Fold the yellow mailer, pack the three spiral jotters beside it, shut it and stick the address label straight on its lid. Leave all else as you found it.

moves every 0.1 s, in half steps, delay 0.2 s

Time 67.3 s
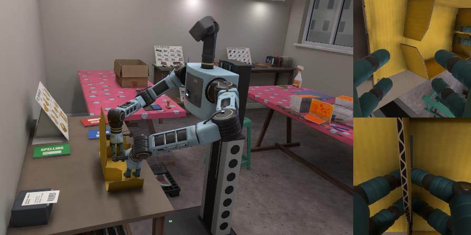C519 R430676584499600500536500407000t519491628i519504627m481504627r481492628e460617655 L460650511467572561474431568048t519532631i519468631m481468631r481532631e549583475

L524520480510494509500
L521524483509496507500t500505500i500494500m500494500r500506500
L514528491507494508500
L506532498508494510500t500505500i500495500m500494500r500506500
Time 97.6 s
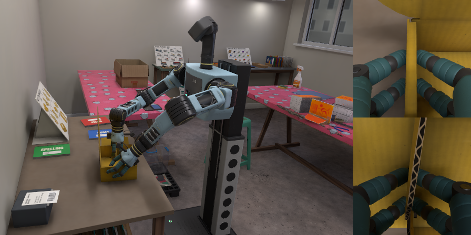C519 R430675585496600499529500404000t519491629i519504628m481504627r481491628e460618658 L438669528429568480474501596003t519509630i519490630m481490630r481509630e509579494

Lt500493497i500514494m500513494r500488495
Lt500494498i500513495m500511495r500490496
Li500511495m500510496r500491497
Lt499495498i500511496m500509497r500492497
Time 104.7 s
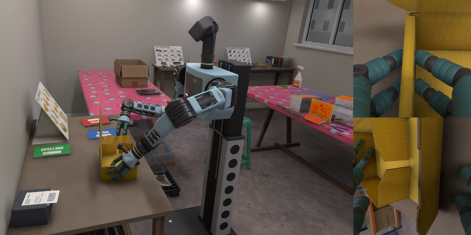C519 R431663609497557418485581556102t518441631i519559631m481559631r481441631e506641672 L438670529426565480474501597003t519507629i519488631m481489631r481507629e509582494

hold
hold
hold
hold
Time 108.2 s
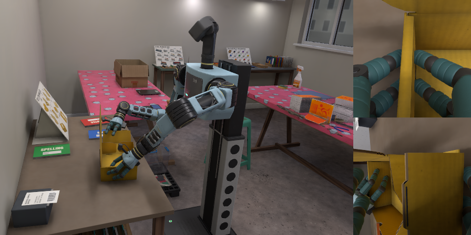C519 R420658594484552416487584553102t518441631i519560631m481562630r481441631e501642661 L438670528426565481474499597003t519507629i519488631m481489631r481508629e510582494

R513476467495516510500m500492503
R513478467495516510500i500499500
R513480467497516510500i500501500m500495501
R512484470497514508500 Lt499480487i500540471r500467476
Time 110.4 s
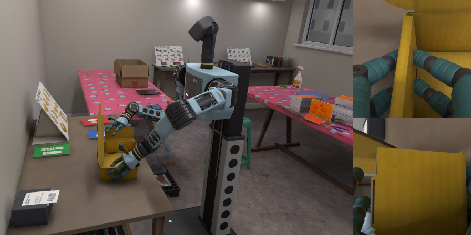C519 R424654586465549420489583555100t518441631i519557631m481560631r481442631e513644656 L438671529424562479474501597003t519506629i519487631m481489631r481507628e509583494

R489530538501478487500i500504499m500486501 L501506502495500504500
R489524532504480488500i500505499m500493500 L501506502495500504500
R491518523503486490500m500499500
R495510515502490495500m500505500r500500501
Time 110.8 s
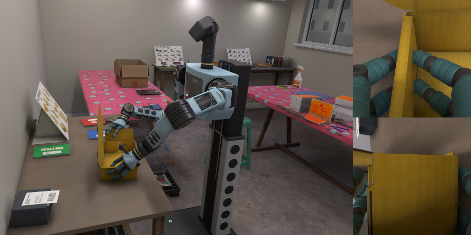C519 R422660592478551417489584554097t518441631i519555632m481542634r481441631e507643661 L438671529425562478474503597003t519506629i519487631m481489630r481507628e508583495

Rm500510499
Ri500501500m500515498
Rm500514497
Rm500511498
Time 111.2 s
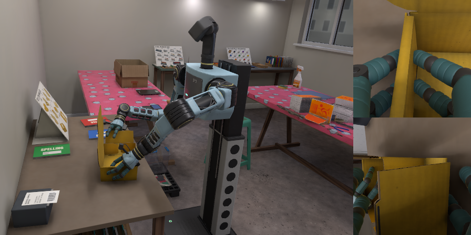C519 R421662596486552416489583554101t518441631i519558631m481544634r481441631e502642663 L438671529425562477474505596003t519506629i519488631m481489630r481507628e508583496

hold
hold
R502500499 Lt500489494i500523488m500521489r500483491
Lt500499500i500499500m500501500r500501500
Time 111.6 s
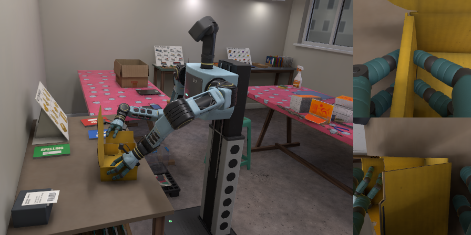C519 R421662596486553416489583554102t518441631i519559631m481558632r481441631e502642663 L438671529425562476474505596003t519506629i519488631m481489630r481507628e508583496

Lt500502500i500498500m500498500r500502500
Lt500504500i500496500m500496500r500504500
Lt500510500i500494499m500493500r500509501
Lt500512501i500494499m500492500r500512502
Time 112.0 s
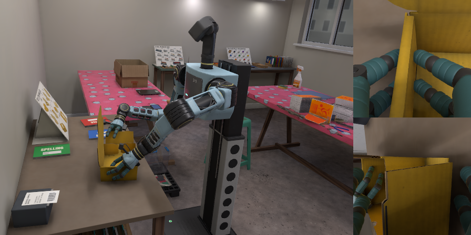C519 R421662596486553416489583554102t518441631i519559631m481558632r481441631e502642663 L437671529425561477474505596007t519508630i519485632m481486631r481509629e508584496

Lt500509501i500496499r500508502
Lt500504501m500497500
L501502497501502502500
L503498497503504501500r500501501
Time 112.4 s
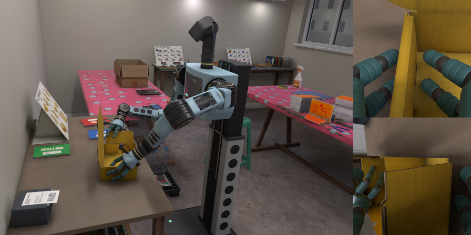C519 R421662596486553416489583554102t518441631i519559631m481558632r481441631e502642663 L437671529425561477474505596024t519520630i519480631m481479631r481519630e508584496

L502494495506508498500
L502490495507508497500
L503486497507508495500
L504484499507508495500m500501500
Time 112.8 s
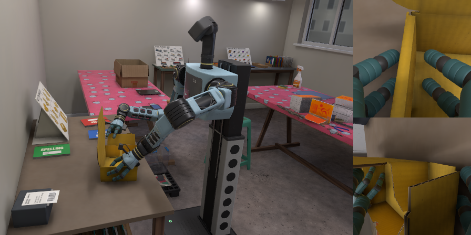C519 R421663596486553416489583554102t518441631i519559631m481558632r481441631e502642663 L437671529425563480476503597024t519520631i519479631m481478631r481520631e509583495

L502486499505508496500i500501500
hold
Lm500501500
hold
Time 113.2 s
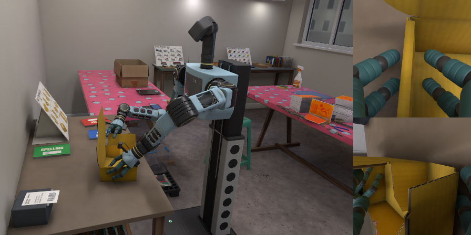C519 R421662596486553416489583554102t518441631i519559631m481558632r481441631e502642663 L438669528426565485481500598024t519520631i519480631m481479631r481520631e511579493

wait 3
L502500499
hold
hold
R511500496499504498500t500496500i500504500m500504500r500497500 L500504496499506498500
R519498493501508497500t500494500i500506500m500507500r500494500 L501508491497510499500
R526496490500510500500 L501514491495508504500
R524496491501510502500 L502516495494504507500
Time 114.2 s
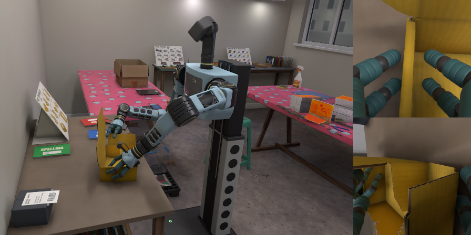C519 R421663596486553416489583554103t518440631i519560631m481559632r481440631e503642663 L438669528426566486482500598024t519520631i519480631m481480631r481520631e511579492

R519496493 L504514499496502506500
hold
Rm500498500
Rt500499500i500501500m500499500r500499500 Lt500496500i500504500m500505500r500494499
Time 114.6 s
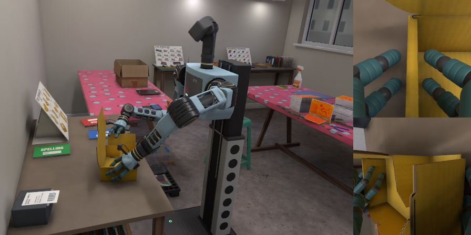C519 R425662594481553417492583555112t518435631i519565631m481567631r481435631e508643662 L437670527424564487486503599024t519520631i519480631m481480631r481520631e511580492

Lr500494499
Rm500499500 L502508499t500496500r500495500
Lt500496500i500504500m500505500r500496500
Lt500496500i500504500m500505500r500496500
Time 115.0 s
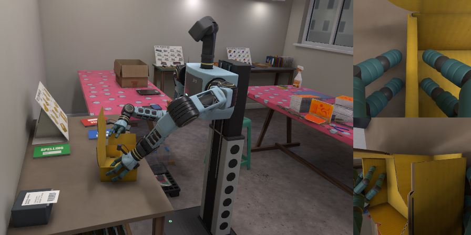C519 R425662594481553417492583555112t518434631i519566631m481567631r481434631e508643662 L438671527425566488486503599019t519517631i519483631m481483631r481517631e511580492

Rm500498501 Lt500496500r500495500
Lt500496500i500504500m500505500r500501500
Lt500496500i500504500m500505500r500501500
Lt500501500
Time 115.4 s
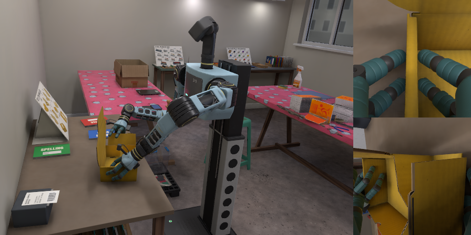C519 R425662594481553417492583555112t518434631i519566631m481567630r481434631e508643662 L438671527426566488486503599010t519513631i519487631m481488631r481514631e511579492

Lt500496498i500506498m500506497r500492497
Lt500485493i500521489m500521488r500476489
Lt500476486i500532478m500533477r500464478
R502498499498500501500m500498501 Lt500474484i500536474m500536473r500463474
R503496497498502501500 Lm500536473
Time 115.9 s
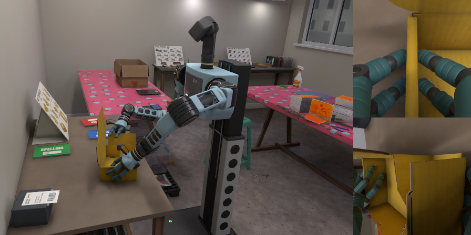C519 R425662594481553417492583555112t518434631i519566631m481566631r481434631e508643662 L437671527426566488486503599005t519511630i519490631m481491631r481512631e511579492

R504490494499504503500 L504508499497500508500t500476486
R505482490500506504500
R506472487498508505500 Li500535474
R506466483498512507500
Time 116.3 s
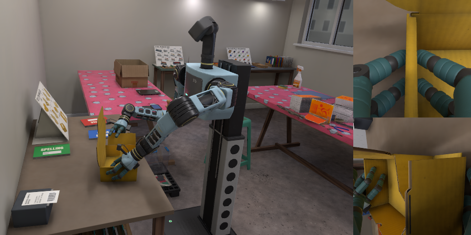C519 R425661594479552417492583555112t518434631i519566631m481566631r481434631e509643662 L437671527426566488486503599003t519509630i519490630m481492630r481510630e511579492

R507464478497514508500
R508468471497516510500
R509474469497516510500
R509478469497516510500
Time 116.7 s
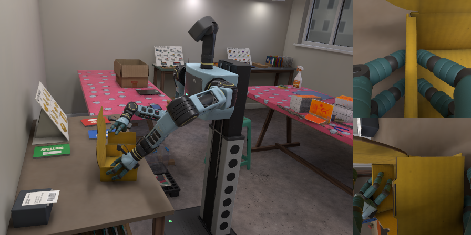C519 R426656591472550418492584554112t518434631i519566631m481567631r481434631e512644660 L437671527426566488487503599003t519509630i519490630m481492630r481511630e511579492

R509480469497514510500
R508484471499512509500m500496502
R509488473498510507500 L503508501
R508490476498508505500
